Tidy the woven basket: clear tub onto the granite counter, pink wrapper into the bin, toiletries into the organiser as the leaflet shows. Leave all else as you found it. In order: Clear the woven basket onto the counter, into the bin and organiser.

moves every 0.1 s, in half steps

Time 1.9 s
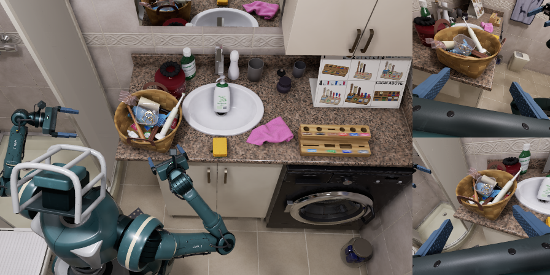C557 R456802426463543582590495543110e510838349 L358813470592538511510504401110e289843410

hold
B501499502
B502495505
B505490511
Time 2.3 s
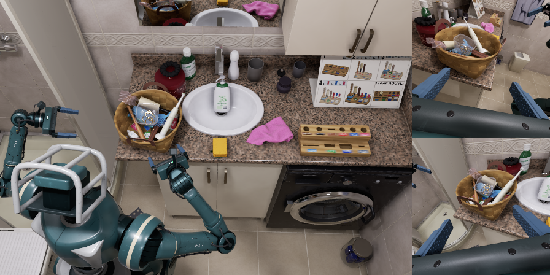C557 R457802427462544582590495544110e511838350 L358813469592538512511504401110e290843410

B508485517
B510481522
B512477526
B515473531
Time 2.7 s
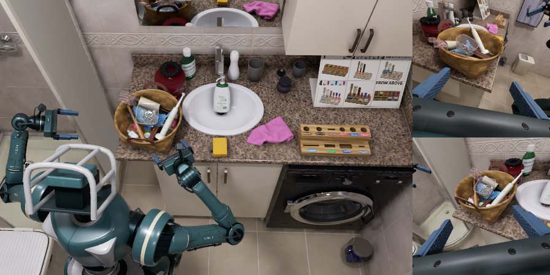C557 R461802432457543579586495550110e519838358 L359813467591538518518504402110e295843404

B517470535
B518468538
B519466540
B520464542
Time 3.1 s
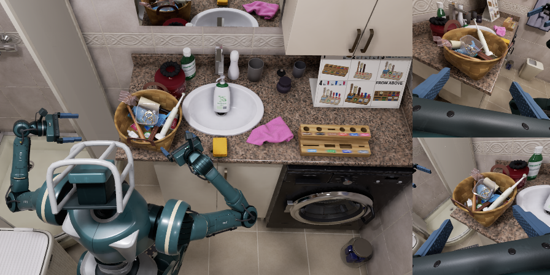C557 R467802441448544573580495560110e533838374 L362813465588538529529504404110e305843394

B520464542
B520464542
B520464542
B520465541
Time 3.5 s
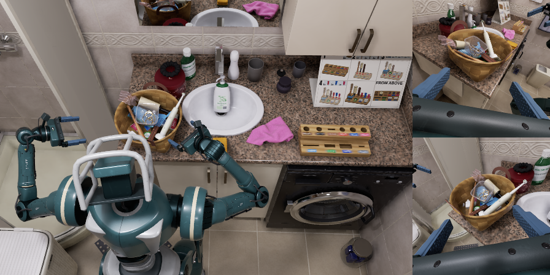C557 R472802452439543566572495570110e546838394 L365813462584538540541504409110e317843385

B519467539
B517469536
B515472533
B513476529
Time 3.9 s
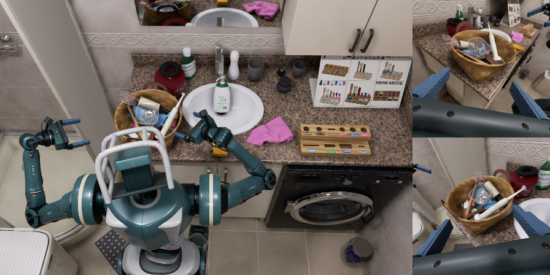C557 R475802461432543559564495577110e555838413 L368813460579538548551504414110e329843378

B512479524
B509483519
B506488514
B504493509
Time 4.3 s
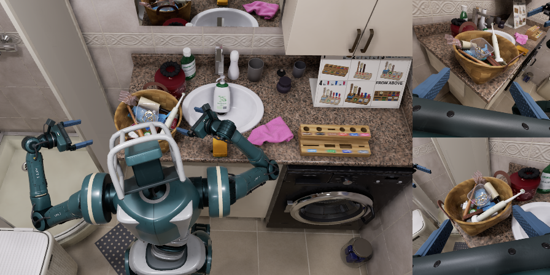C557 R477802466429543555559495580110e560838423 L369813459576538552555504417110e336843375

hold
hold
hold
hold
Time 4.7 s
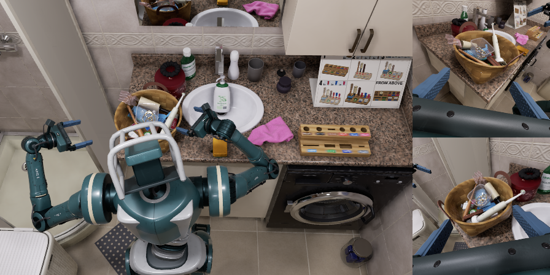C557 R476802466429543555559495580110e560838424 L369813459576538552555504417110e336843375

hold
R500498500 L500498500
R500488500e500488500 L500488500e500488500
R500472500e501472498 L500472500e500472500
R500458500e500458500 L500458500e500458500
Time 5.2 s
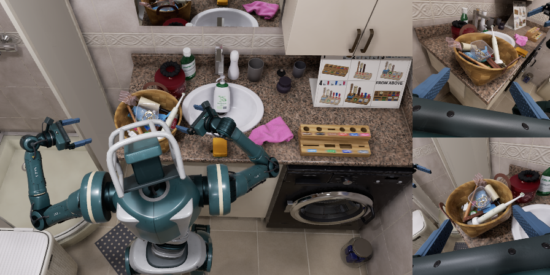C557 R476798467429543555559495580110e560835425 L369809459576538552555504417110e336840375

R500452500e499454504 L500452500e498454501
R500454500e499454504 L500454500e498456501
R500462500e501462498 L500462500e502462499
R500478500e500476492 L500476500e505474497
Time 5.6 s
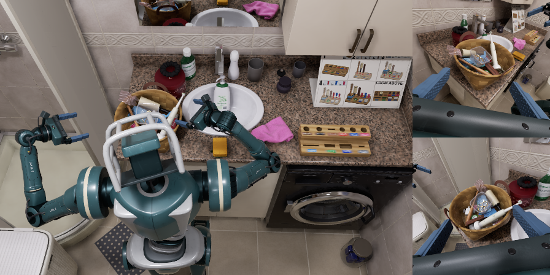C557 R476789467429543555559495580110e560825425 L369800459576538553555504417110e336830375

hold
hold
hold
hold
hold
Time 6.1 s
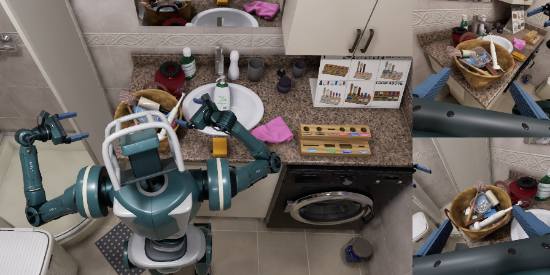C557 R476789467429543555559495580110e560824424 L369800459576538552555504417110e336829375

L500500500 E492501
E468503
E435506
E405508
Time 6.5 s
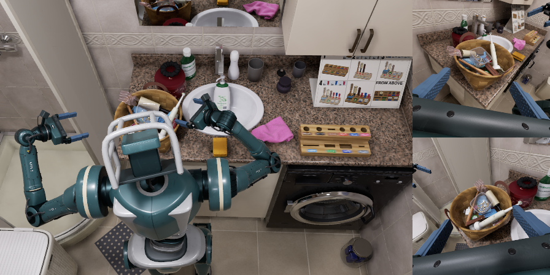C557 R476789467429543555559495580110e560824424 L369800459576538552555504417110e336829375

E389509
E392509
E415507
E449505
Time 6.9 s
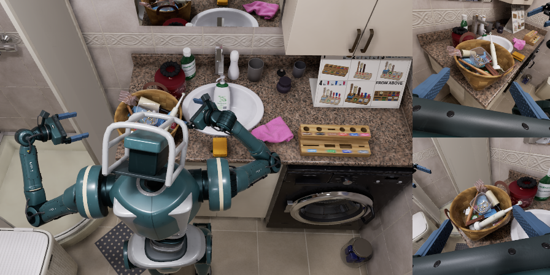C557 R476789467429543555559495580110e560824424 L369800459576538552555504417110e336829375

hold
hold
hold
hold
hold
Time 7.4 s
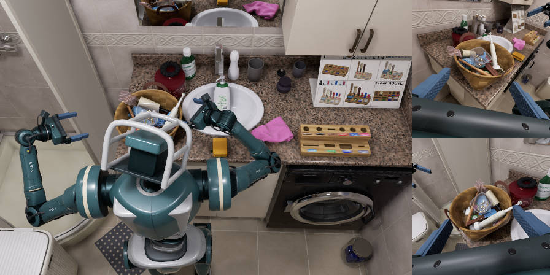C557 R476789467429543555559495580110e560824424 L369800459576538552555504417110e336829375

hold
R469528515506486487460
R436556529512472474460
R421570528514466469460
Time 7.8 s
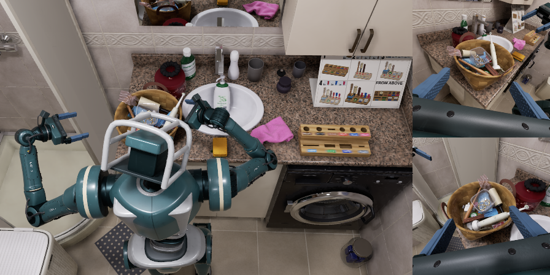C557 R467797470428549548547484587094e556825427 L369800459576538553555504417110e336829375

R423572521514466467460
R424570519514466467460
R425570521514466467460
R424572525514466469464
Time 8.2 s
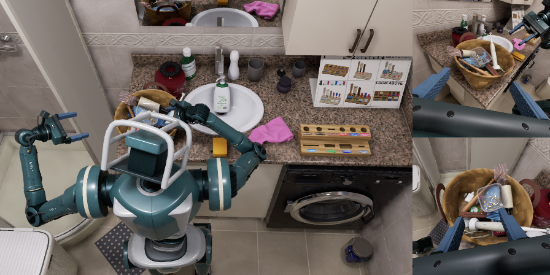C557 R451812475431563536518466593058e546825435 L369800459576538553555504417110e336829375

R427572528513470472500
R430574531507482483500
R439570532
R462546520500498500500
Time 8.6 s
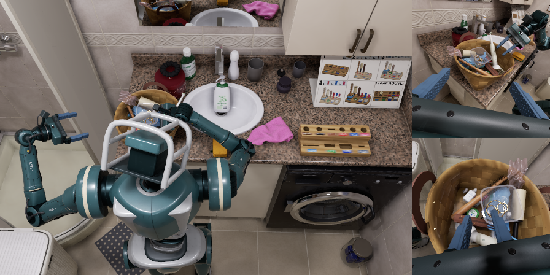C557 R437828481434569531503462592036e535826440 L369800459576538553555504417110e336829375

R487516507
hold
R500500500
R496502501
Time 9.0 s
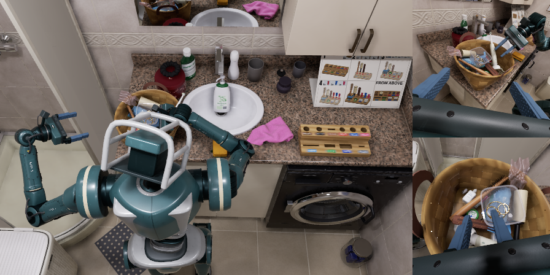C557 R437828481434568531503461592036e534827440 L369800459576538552555504417110e336829375

R484518510500504500500
R473534518501508497500
R466542523501508497500
R465542521499508498500
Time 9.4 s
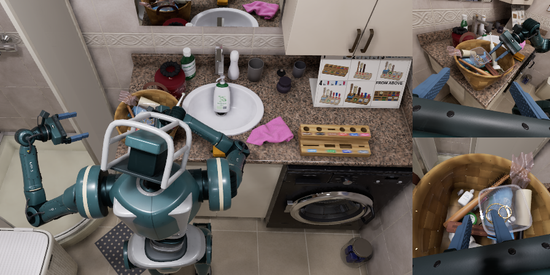C557 R431836485436569534506461592036e529829440 L369800459576538553555504417110e336829375

R467542520499508498500
R469540520501508497500
R479524514501506497500
R493508505e488508496
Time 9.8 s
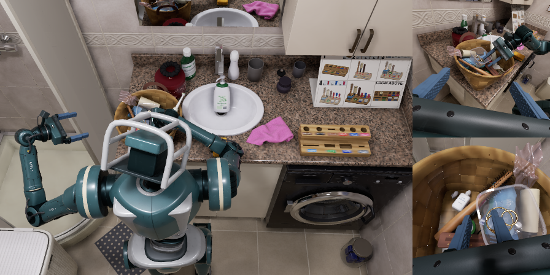C557 R425842488439570537510460591036e523831440 L369800459576538552555504417110e336829375

hold
hold
R500500500500500500495
hold
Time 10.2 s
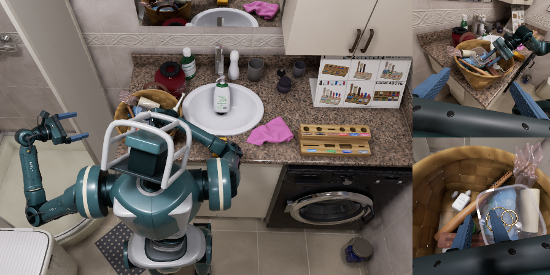C557 R425842488439570537510460591031e522832439 L369800459576538552555504417110e336829375

R500500500500500500495
hold
R500500500500500500495
hold
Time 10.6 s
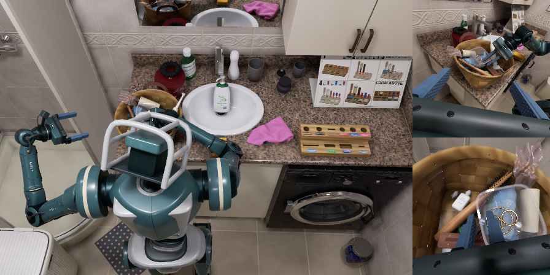C557 R425842488439570537510460591021e522832439 L369800459576538552555504417110e336829375

R502500499500500500495
hold
R500500500500500500495
hold
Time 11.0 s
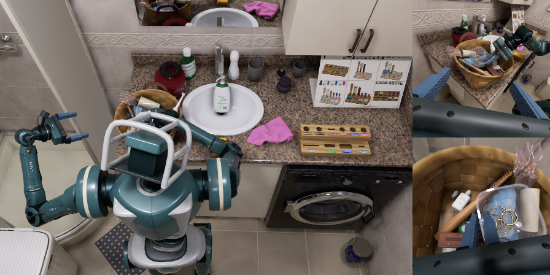C557 R425842488439570537510460591011e522832439 L369800459576538552555504417110e336829375

R500500500500500500497
hold
R500500500500500500497
hold
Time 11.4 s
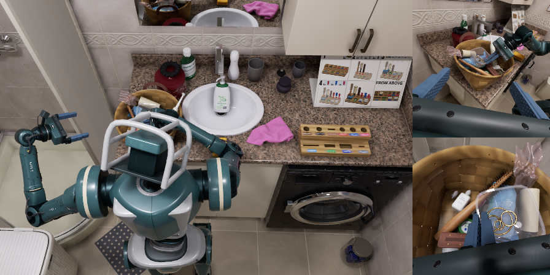C557 R425842488439570537510460591003e522832439 L369800459576538552555504417110e336829375

R500496500
R501476502
R503452501496500501500
R499432503487504500505
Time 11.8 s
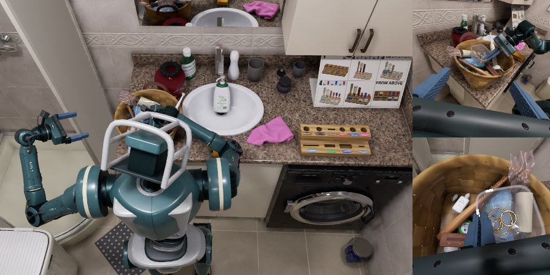C557 R426836488439571536511463592002e522830441 L369800459576538552555504417110e336829375

R498422505477508500500
R498418507470512498500
R505420507470512498500
R525436499477514500500
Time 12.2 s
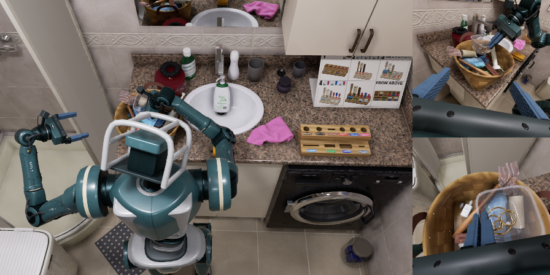C557 R426818489442578525519483597003e515819449 L369800459576538553555504417110e336829375

R551456494485518499500e515486507
R578476487491522499500e542506493
R596492483498524501500e565518481
R607500479500524500500e579522472
